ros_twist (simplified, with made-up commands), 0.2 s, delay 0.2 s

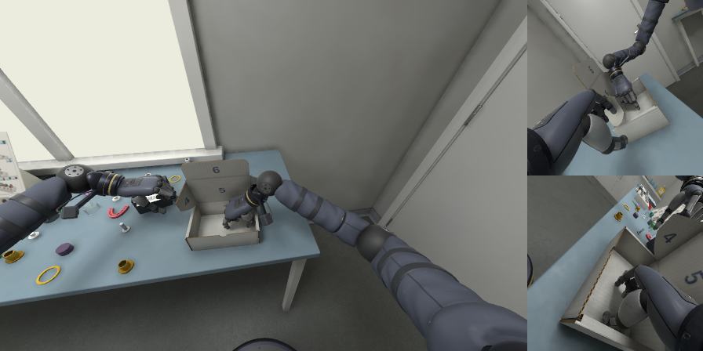R 495 42 18, 8 0 -100, 1 100 0, 35, tips 14 14 124, 14 86 126, 6 44 74, -10 40 66, -21 39 59. L 507 238 133, 4 -43 -90, -8 90 -43, 31, tips 15 -15 124, 15 -77 125, 6 -44 75, -10 -41 66, -21 -40 59. Base. Camera 130 -9 552, 76 -8 -65, -10 -99 0

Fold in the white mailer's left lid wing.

right_twist: {linear: {x: 0.000, y: 0.000, z: 0.000}, angular: {x: 0.00, y: 0.00, z: 0.00}}
right_gripper: {position: 0.000}
right_thumb: {thumb_x: 0.003, thumb_y: 0.050, thumb_z: -0.015}
right_index: {index_x: 0.006, index_y: -0.056, index_z: -0.019}
right_middle: {middle_x: 0.003, middle_y: 0.000, middle_z: -0.007}
right_ring: {ring_x: 0.000, ring_y: 0.000, ring_z: -0.008}
right_little: {little_x: 0.005, little_y: 0.000, little_z: -0.007}
left_twist: {linear: {x: 0.032, y: 0.102, z: -0.010}, angular: {x: -0.04, y: -0.01, z: 0.01}}
left_gripper: {position: 0.032}
left_thumb: {thumb_x: 0.000, thumb_y: 0.000, thumb_z: 0.000}
left_index: {index_x: 0.000, index_y: 0.000, index_z: 0.000}
left_middle: {middle_x: 0.000, middle_y: 0.000, middle_z: 0.000}
left_ring: {ring_x: 0.000, ring_y: 0.000, ring_z: 0.000}
left_little: {little_x: 0.000, little_y: 0.000, little_z: 0.000}
cmd_vel: {linear: {x: 0.000, y: 0.000}, angular: {z: 0.01}}
